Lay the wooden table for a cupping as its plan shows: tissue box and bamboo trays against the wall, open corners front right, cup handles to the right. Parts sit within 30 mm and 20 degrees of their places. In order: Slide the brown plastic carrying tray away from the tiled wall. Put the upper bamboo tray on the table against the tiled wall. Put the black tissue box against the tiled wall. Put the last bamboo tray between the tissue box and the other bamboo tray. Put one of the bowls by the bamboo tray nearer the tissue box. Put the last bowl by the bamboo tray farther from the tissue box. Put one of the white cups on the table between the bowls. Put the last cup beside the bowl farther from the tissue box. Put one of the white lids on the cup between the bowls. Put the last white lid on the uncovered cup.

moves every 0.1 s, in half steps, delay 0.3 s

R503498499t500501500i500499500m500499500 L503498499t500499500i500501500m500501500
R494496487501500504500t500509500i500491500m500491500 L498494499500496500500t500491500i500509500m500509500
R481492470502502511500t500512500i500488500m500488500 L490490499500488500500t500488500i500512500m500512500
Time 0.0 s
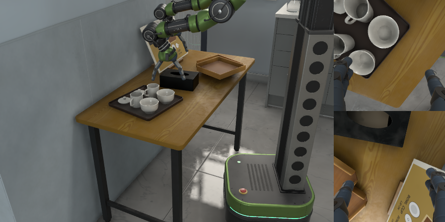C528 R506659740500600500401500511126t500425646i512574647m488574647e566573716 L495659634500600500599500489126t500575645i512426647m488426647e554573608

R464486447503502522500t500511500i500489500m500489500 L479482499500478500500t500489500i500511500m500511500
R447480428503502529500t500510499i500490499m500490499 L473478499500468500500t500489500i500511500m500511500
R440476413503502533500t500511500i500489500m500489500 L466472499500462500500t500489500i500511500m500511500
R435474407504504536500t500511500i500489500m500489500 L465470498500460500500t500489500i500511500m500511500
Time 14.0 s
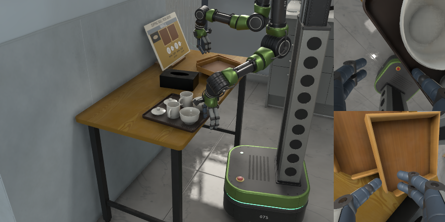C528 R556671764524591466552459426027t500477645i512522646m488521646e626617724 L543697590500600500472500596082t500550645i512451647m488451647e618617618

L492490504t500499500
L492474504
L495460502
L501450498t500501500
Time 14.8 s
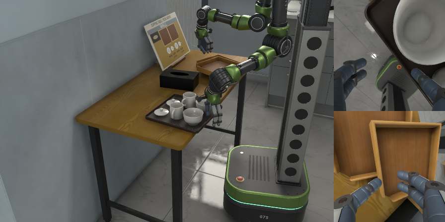C528 R557671765526591468556459428027t500477645i512522646m488521646e626617724 L544690589500600500472500596081t500549645i512451647m488451647e619617619

L562452469t500497500i500505500m500505500
L567494479t500497500i500502500m500502500
L558526491t500490499i500505499m500505499
L532544511t500498499i500503499m500503499
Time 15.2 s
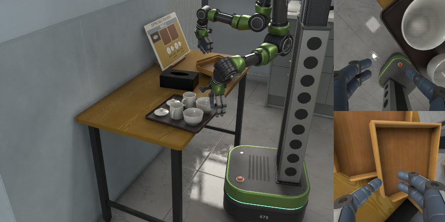C528 R557671765526591468556459428027t500477645i512522646m488521646e626617724 L550677584500600500472500596060t500539646i512462647m488462647e622616623

L503546529t500501500i500501500m500501500
L469528540
L449500537
L436462524t500501500
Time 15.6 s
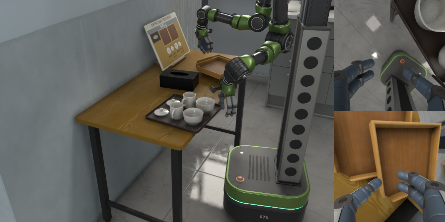C528 R557671765526591468556459428027t500477645i512522646m488521646e626617724 L559681584500600500472500596050t500533645i512466646m488466646e624615627

L437434511
L451432502
L469448498
L486470497
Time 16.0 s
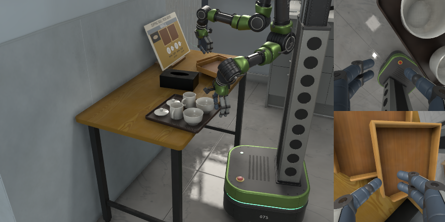C528 R557671765526591468556459428027t500477645i512522646m488521646e626617724 L549680589500600500472501596054t500536645i512465647m488465647e623616622

hold
hold
hold
L501500498
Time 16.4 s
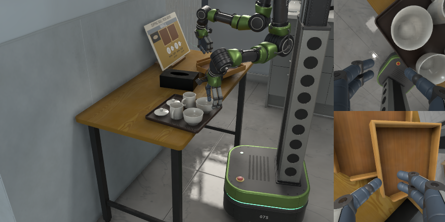C528 R557671765526591468556459428027t500477645i512522646m488521646e626617724 L544671589500600500472500596054t500536645i512465647m488465647e621616620

R502502501 L501500503
R502520501 L502500524500502500500
R503540499 L504500554500506500500
R503558499 L505500587500510500500
R504566499 L507500611500512500500
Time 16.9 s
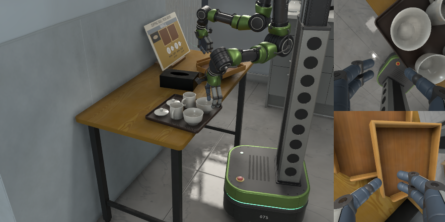C528 R557672765526591468556459428027t500477645i512522646m488521646e626617724 L544671591500600500472500596054t500536645i512465647m488465647e621616620

R504562501 L507500623502514501500
R502550501t500503500i500497500m500497500 L510500629503514499500
R500532500t500504500i500496500m500496500 L510500629503516499500
R501516498t500504500m500496500 L510500629502514501500
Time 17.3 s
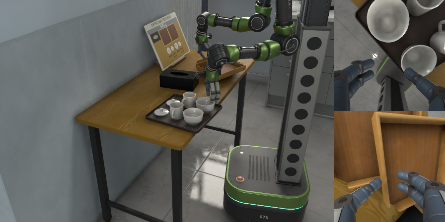C528 R558684765526591468556459428027t500477645i512522646m488521646e626617724 L544671608501600499479501598054t500536645i512465647m488465647e630615619

R501508498t500504500i500496500m500496500 L512500629502514501500
R503504499t500504500i500496500m500496500 L512500629502514501500
R502504501t500504500i500496500m500496500 L513500630502514501500
R502504501t500504500i500496500m500496500 L513500630504514501500
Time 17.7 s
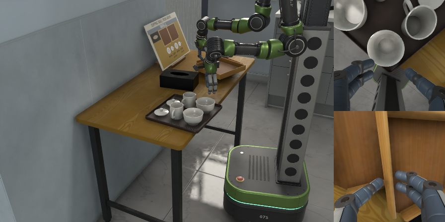C528 R558688765526591468556459428019t500482645i512518646m488517646e626617725 L546671632501600499488501599054t500536645i512465647m488465647e634614610

R500504500t500504500i500496500m500496500 L513500630504514501500
R501504498t500504500i500496500m500496500 L512500629502514501500
R501500498t500504500i500496500m500496500 L512500629502514501500
R503496499t500499500i500496500m500500501 L513500630502514501500
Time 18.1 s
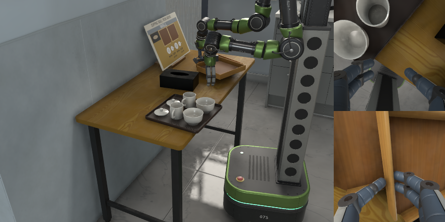C528 R558689765526591468556459428010t500487645i512514646m488513646e625617725 L548671655501600499497501600054t500536645i512465647m488465647e628615603

R502490501495500496500t500504499i500497499m500497499 L513500630502514501500
R502484501490500492500t500514493i500490495m500489495 L513500625502514501500
R499478502481500487500t500524487i500484492m500482491 L511498608502512501500
R499474502478500484500t500525485i500480490m500479489 L509498584502510501500
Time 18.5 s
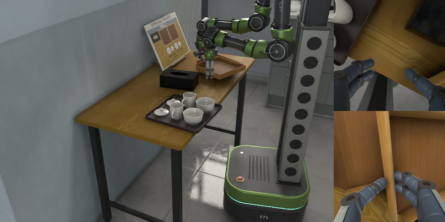C528 R558689765526591467556458429007t500487646i512511647m488512647e625617725 L551672678500600499506501600054t500536645i512465647m488465647e616617605

R499466502482500485500t500523487 L504498548
R503458499489500490500t500521488i500478489m500478489 L503498520
R510434495
R519408494t500521489
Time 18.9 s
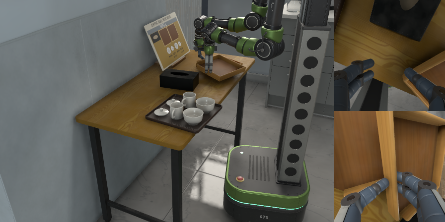C528 R557685765533584458552446434003t500492643i512512647m488512647e619616729 L552672695500600499512501599054t500536645i512465647m488465647e607618613

R529388491 L501500496
R533384490
R531396492
R526418492
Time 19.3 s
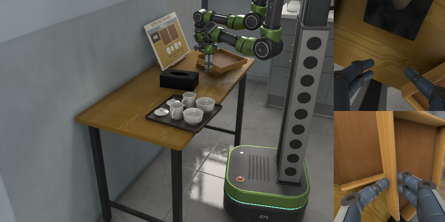C528 R560671765534583457551445435003t500492643i512512647m488512647e621616728 L552672695500600500512500599054t500536645i512465647m488465647e607618613

R517450495
hold
hold
hold
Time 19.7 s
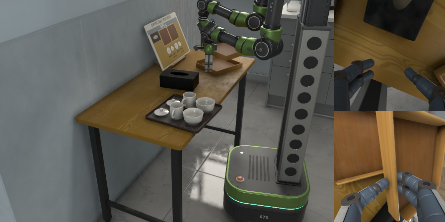C528 R565655763534583457552445435003t500492643i512512647m488512647e624616727 L552672695500600500512500599054t500536645i512465647m488465647e607618613

Rt500520490i500477488
hold
hold
R501498496
L501500496
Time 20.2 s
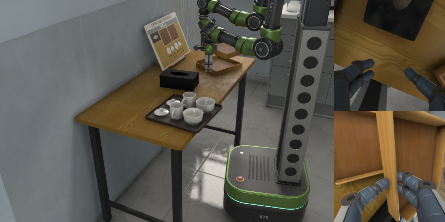C528 R565655763535583456551444435003t500491643i512512647m488512647e623616727 L552672695500600500512500599054t500536645i512465647m488465647e607618613

R499498496
hold
R501498498 L501498498
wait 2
B502502498
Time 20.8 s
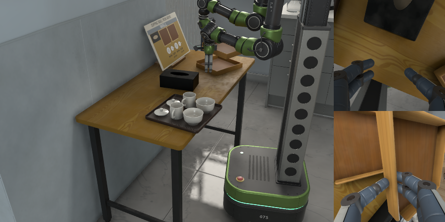C528 R565655763535583456551444435003t500491643i512512647m488512647e623616727 L552672695500600500512500599054t500536645i512465647m488465647e607618613

B509508492
B519516484
Rt500519490i500476487m500477488 B529525476
B537532470
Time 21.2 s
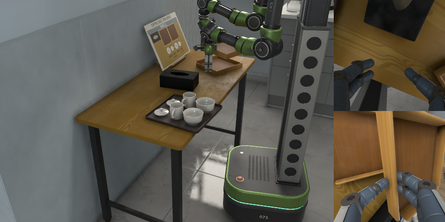C528 R565655763534583456551444434003t500491643i512512647m488512647e622616726 L551672695499600500513500599054t500536645i512465647m488465647e605618612

B544537465
B547539462
R500500500496500499500 B548540461
B547539462
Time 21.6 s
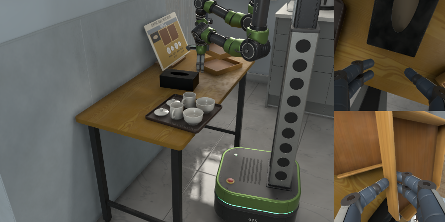C528 R555655760530583453545444430003t500491643i512512647m488512647e610616719 L536672694499600500522500598054t500536645i512465647m488465647e583618607

R506498500496500499500 B543536464
R504496499 B537531469
B529525475
B521517483
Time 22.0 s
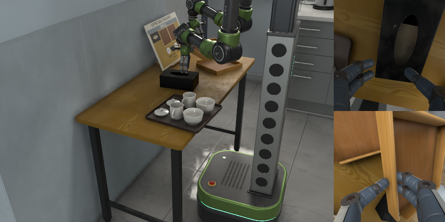C528 R543655759525582449536443426003t500491643i512512647m488512647e593616711 L516672695500600500533500594054t500536645i512465647m488465647e554618603

B511509491
hold
Rt500519491i500476486
hold
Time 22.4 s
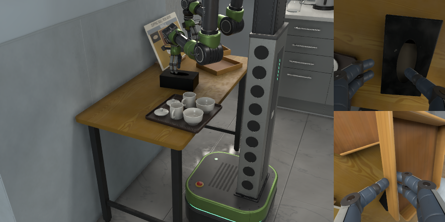C528 R537655758522582448532443424003t500491643i512512647m488512647e585616708 L507672696500600500538500592054t500536645i512465647m488465647e539618602

hold
hold
hold
hold
